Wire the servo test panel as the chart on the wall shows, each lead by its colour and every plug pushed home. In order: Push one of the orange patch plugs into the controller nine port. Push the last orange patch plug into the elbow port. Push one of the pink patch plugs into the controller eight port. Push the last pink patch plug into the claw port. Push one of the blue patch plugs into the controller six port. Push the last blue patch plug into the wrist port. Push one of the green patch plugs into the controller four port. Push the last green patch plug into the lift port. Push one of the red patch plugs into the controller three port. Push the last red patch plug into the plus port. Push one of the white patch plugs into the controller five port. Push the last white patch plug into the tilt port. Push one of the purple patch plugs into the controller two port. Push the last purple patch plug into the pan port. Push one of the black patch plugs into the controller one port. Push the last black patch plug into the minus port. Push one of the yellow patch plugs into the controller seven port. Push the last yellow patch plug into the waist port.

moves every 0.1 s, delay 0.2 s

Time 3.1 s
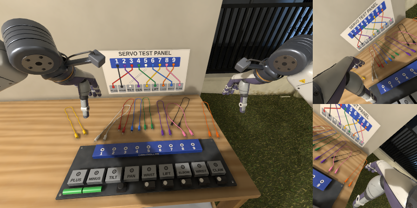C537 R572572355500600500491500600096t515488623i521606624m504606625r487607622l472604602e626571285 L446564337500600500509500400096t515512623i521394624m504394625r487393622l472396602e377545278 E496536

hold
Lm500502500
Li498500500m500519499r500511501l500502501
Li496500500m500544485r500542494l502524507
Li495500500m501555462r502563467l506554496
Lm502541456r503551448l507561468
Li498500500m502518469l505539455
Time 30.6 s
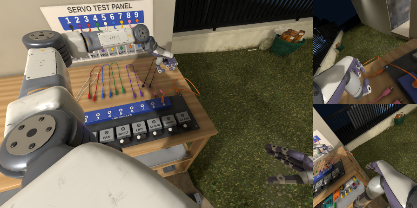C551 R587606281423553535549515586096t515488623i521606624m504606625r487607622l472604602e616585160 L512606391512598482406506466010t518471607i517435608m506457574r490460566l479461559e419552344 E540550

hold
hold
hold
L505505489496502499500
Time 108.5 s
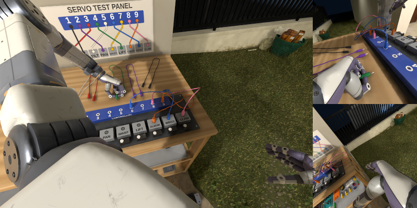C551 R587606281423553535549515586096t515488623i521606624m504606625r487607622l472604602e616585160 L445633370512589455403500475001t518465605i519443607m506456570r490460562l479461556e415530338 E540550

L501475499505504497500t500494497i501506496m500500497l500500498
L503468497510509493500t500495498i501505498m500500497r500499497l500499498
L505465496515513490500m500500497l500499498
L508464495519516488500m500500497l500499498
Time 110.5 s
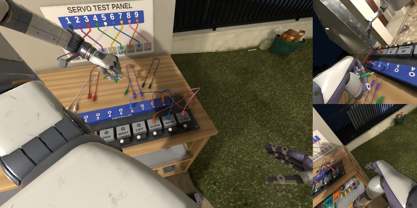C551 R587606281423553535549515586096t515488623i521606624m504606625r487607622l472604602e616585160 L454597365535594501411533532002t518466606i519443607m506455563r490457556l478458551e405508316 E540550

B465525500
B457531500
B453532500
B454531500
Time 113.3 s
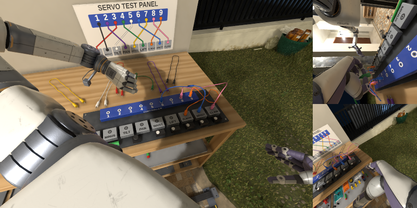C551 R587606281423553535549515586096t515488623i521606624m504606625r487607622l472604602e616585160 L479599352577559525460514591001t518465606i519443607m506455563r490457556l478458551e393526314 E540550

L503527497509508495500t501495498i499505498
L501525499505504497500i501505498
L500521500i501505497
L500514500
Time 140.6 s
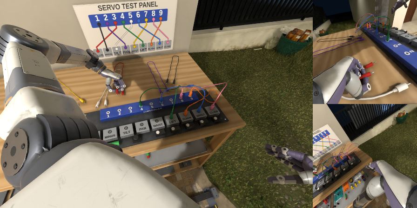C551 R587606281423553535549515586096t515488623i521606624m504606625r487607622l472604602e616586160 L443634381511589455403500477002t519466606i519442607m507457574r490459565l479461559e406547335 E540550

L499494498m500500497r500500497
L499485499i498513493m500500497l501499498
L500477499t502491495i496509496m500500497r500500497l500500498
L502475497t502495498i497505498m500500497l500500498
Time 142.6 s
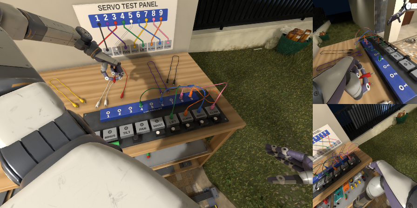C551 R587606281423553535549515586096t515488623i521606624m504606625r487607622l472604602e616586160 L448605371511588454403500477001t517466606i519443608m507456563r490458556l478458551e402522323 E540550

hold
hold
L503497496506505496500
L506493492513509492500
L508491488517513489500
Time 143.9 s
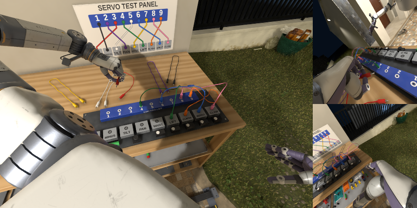C551 R587606281423553535549515586096t515488623i521606624m504606625r487607622l472604602e616586160 L457599362534594499410533528002t517466606i519443608m507455563r490457556l478458551e391521308 E540550

L510499484520516487500t501492496i501507496
L510501484519516487500t502491495i502508496
L509502484519515487500t501492496i501507497l500500499
L509505485520515487500t501493497i501506497
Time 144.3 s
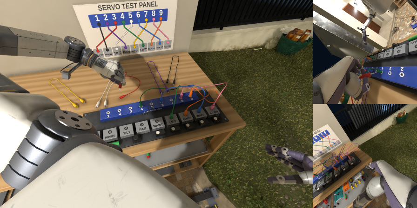C551 R587606281423553535549515586096t515488623i521606624m504606625r487607622l472604602e616586160 L462598356552584516426535558002t517465606i519443607m507455562r490457556l478458551e387525304 E540550

L508508486520516487500t501494497
L507511488520516487500
L506514490519516487500t501493497
L504516493519515488500t501494497
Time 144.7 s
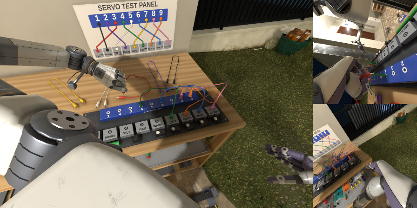C551 R587606281423553535549515586096t515488623i521606624m504606625r487607622l472604602e616586160 L467599350571566524448526581002t517465606i519443608m507455562r490457556l478458551e385530303 E540550

L503517495518514489500
L502520496514510491500
L502523497508507494500
L501523498504503498500
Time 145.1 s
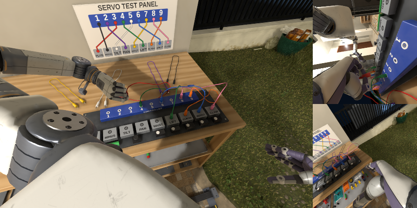C551 R587606281423553535549515586096t515488623i521606624m504606625r487607622l472604602e616586160 L469605347585546523469509595002t517466606i519443608m507455562r490457556l478458550e385536307 E540550

L500521500
L500514500
L500508500
L500503500500500500500
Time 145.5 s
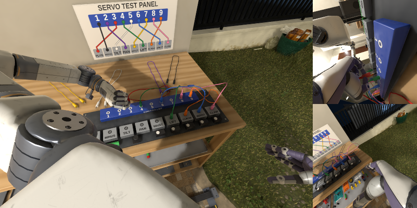C551 R587606281423553535549515586096t515488623i521606624m504606625r487607622l472604602e616586160 L470614346588542522473504596002t517466606i519443608m507455562r490457556l478458550e387540311 E540550

hold
L500500500
hold
hold
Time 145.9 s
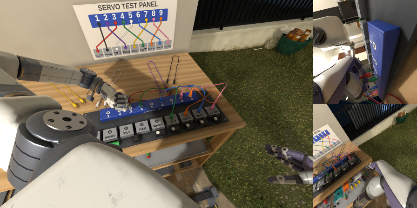C551 R587606281423553535549515586096t515488623i521606624m504606625r487607622l472604602e616586160 L470616346588542522473505596002t517466606i519443608m507455562r490457556l478458550e387540311 E540550

L500501500
L501503500
L500505499
L500505499
L499506500
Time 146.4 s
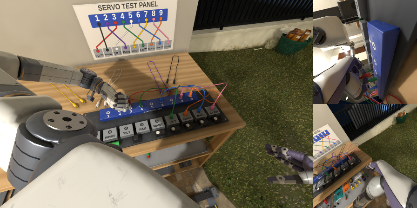C551 R587606281423553535549515586096t515488623i521606624m504606625r487607622l472604602e616586160 L470616346588542522473505596002t517466606i519443608m507455562r490457556l478458550e387541312 E540550

L499506500
L499504500
Lt501493496i502507496
Lt501491496i502508496
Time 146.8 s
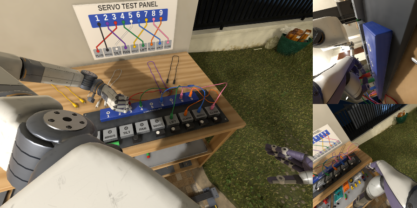C551 R587606281423553535549515586096t515488623i521606624m504606625r487607622l472604602e616586160 L470618346588542522473505596002t517465606i519443607m507455562r490457556l478458550e388542312 E540550

Lt502490495i502509495
Lt501489494i501511494
Lt502486493i501513492
L499503501t503483490i503516490
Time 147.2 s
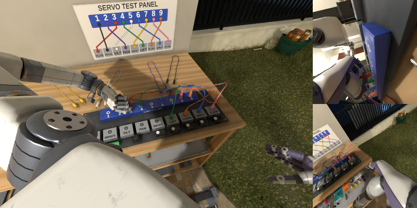C551 R587606281423553535549515586096t515488623i521606624m504606625r487607622l472604602e616586160 L470618346588542522473505596001t517465606i520443607m507455562r490457556l478458550e388542313 E540550

L499505502
L498507503500500500500t503483490i502517489
L499507502
L498507502
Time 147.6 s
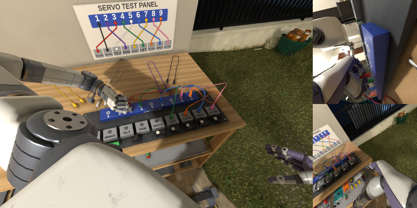C551 R587606281423553535549515586096t515488623i521606624m504606625r487607622l472604602e616586160 L469620346588542522474505596001t516464605i519443608m507455562r490457556l478458550e388542313 E540550

L498508502
L499509502
L499510502
hold
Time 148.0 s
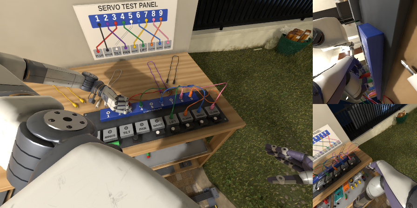C551 R587606281423553535549515586096t515488623i521606624m504606625r487607622l472604602e616586161 L469621347588542522474505596000t515464605i519443608m507455562r490457556l478458550e388543315 E540550

L498507502
hold
hold
L499504501
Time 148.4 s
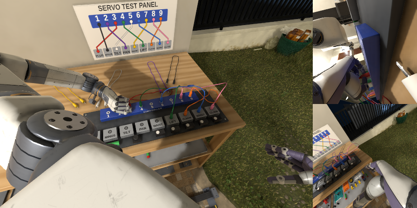C551 R587606281423553535549515586096t515488623i521606624m504606625r487607622l472604602e616586161 L469622347588542522474505596000t515464605i519443608m507455562r490457556l478458550e388544315 E540550

L499500500
hold
L499500500
hold
hold
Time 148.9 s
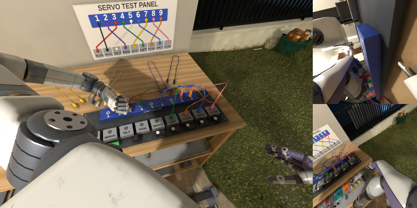C551 R587606281423553535549515586096t515488623i521606624m504606625r487607622l472604602e616586160 L469621346588542522473505596000t516464606i519443608m507455562r490457556l478458550e388543314 E540550

Lt502489495i502511494
Lt500498499i500502499
Lt500502500i500499500
Lt500504501i499496500
Lt500506501i499493499m500501502r500501501l500501501
Lt501507501i499493499m500501505r500500503l501503503
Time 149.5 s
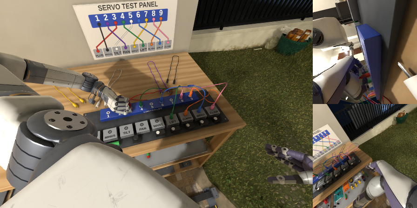C551 R587606281423553535549515586096t515488623i521606624m504606625r487607622l472604602e616586160 L469621346588542522473505596004t516467606i519441608m507455562r490457556l478458550e388543314 E540550

Lt501502500i499496500m500501506r500501504l500501504
Lm500500506r501503504l501501503
L498499500i500501500m499500506r500502506l501500505
L494497499t501500500m499501505r500501505
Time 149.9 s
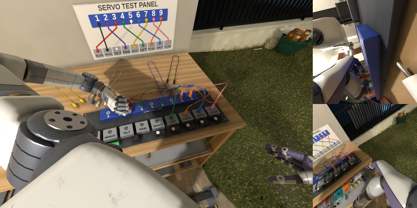C551 R587606281423553535549515586096t515488623i521606624m504606625r487607622l472604602e616586160 L469621346588542522473505596011t517471607i518434608m507456569r490459560l478460554e388543314 E540550

L492492498l500500504e495496491
L495484498499499500500m500500502r500500502l500500502
L498478499497497502500
L500478501492493507500
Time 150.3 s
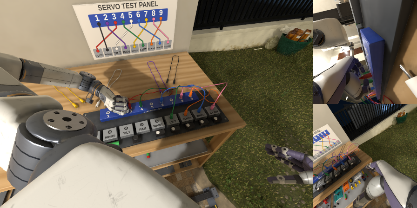C551 R587606281423553535549515586096t515488623i521606624m504606625r487607622l472604602e616585160 L467618346588542523473505596010t518471607i518435608m506457573r490460565l478461559e387541311 E540550

L500481501487488511500
L500480502484485513500
L499478504482484514500
L497478507482484514500
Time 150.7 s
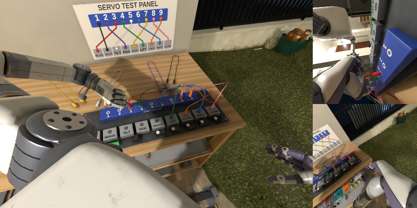C551 R587606281423553535549515586096t515488623i521606624m504606625r487607622l472604602e616585160 L466609346577558527457516589011t518471607i518435608m506456574r490460566l478461559e385533304 E540550

L495479510482483515500
L493481514482483515500
L492483518482483515500
L489487522482483514500
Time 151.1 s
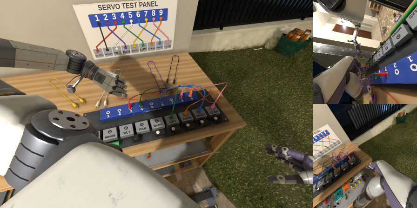C551 R587606281423553535549515586096t515488623i521606624m504606625r487607622l472604602e616585160 L463601351553581524431526567011t518471607i518435608m506456574r490460566l478461559e387524301 E540550

L487491525482483515500
L486495527482483515500
L485498530483483515500
L483500533483483515500
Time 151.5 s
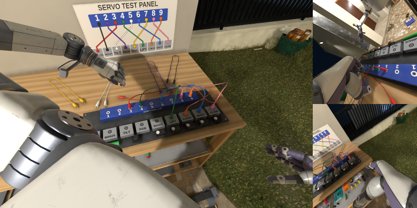C551 R587606281423553535549515586096t515488623i521606624m504606625r487607622l472604602e616585160 L457598360533594512414525544011t518471607i518435608m506456574r490460566l478461559e392517305 E540550

L481501536482483515500
L478503539482483514500e516510529
L477507541484484514500
L479515539486487512500
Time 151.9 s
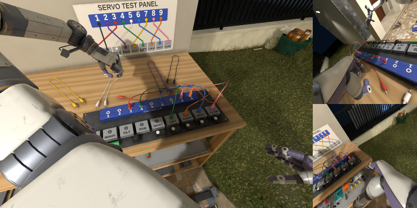C551 R587606281423553535549515586096t515488623i521606624m504606625r487607622l472604602e616585160 L448598374512599492402513516011t518471607i518435608m506456574r490460566l478461559e398518316 E540550

L483523532489490510500
L490527518493493506500
L496522506497497503500
L499511500
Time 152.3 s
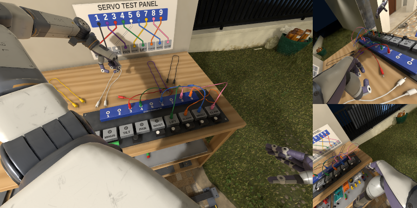C551 R587606281423553535549515586096t515488623i521606624m504606625r487607622l472604602e616585160 L440606385501597476400501499011t518471607i518435608m506456574r490460566l478461559e403529328 E540550

hold
hold
hold
L500490500
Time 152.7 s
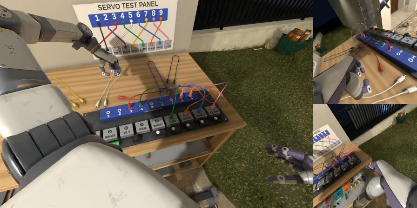C551 R587606281423553535549515586096t515488623i521606624m504606625r487607622l472604602e616585160 L440609386501597475400500499011t518471607i518435608m506456574r490460566l478461559e404530329 E540550

L501481499500503500500
L501481499500511500500
L501487498500520501500
L501492497500525501500
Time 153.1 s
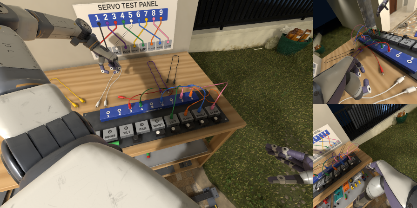C551 R587606281423553535549515586096t515488623i521606624m504606625r487607622l472604602e616585160 L440603386499597476400500506011t518471607i518435608m506456574r490460566l478461559e405528329 E540550

L502492496500528500500
L502492494500529500500
L503492492500530500500
L503494490499530500500
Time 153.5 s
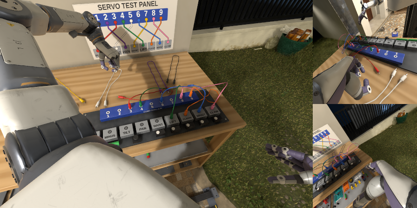C551 R587606281423553535549515586096t515488623i521606624m504606625r487607622l472604602e616585160 L441600384488597479412500548011t518471607i518435608m506456574r490460566l478461559e412527334 E540550

L503496490499530500500
L503498489500530501500
L503499489500529501500
L502499488499529500500
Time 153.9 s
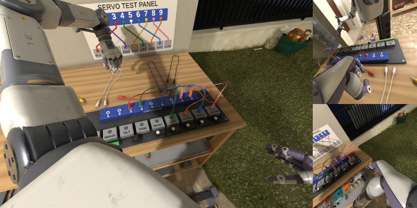C551 R587606281423553535549515586096t515488623i521606624m504606625r487607622l472604602e616585160 L441598380481597485437499578011t518471607i518435608m506456574r490460566l478461559e418524337 E540550

L502501488499530500500
L502502489500529500500
L502503490500529500500
L502505491500528500500
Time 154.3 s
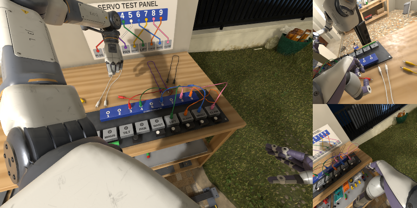C551 R587606281423553535549515586096t515488623i521606624m504606625r487607622l472604602e616585160 L442598376476597494476500597011t518471607i518435608m506456574r490460566l478461559e421520337 E540550

L501507493500525500500
L501510495500519500500
L500512497500512500500
L500509499
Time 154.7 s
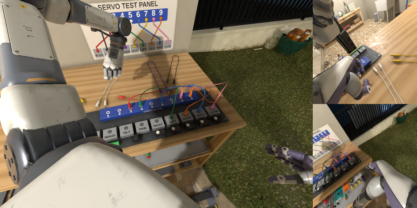C551 R587606281423553535549515586096t515488623i521606624m504606625r487607622l472604602e616585160 L443602373476597504514500599011t518471607i518435608m506456574r490460566l478461559e422518337 E540550

hold
L500500500
hold
hold
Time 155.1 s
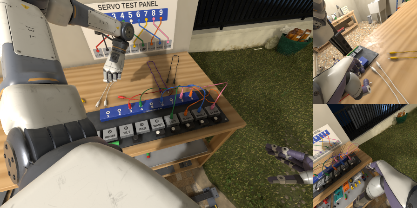C551 R587606281423553535549515586096t515488623i521606624m504606625r487607622l472604602e616585160 L443604373476597504516500599011t518471607i518435608m506456574r490460566l478461559e423519338 E540550

hold
hold
L499501500
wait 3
B504497500
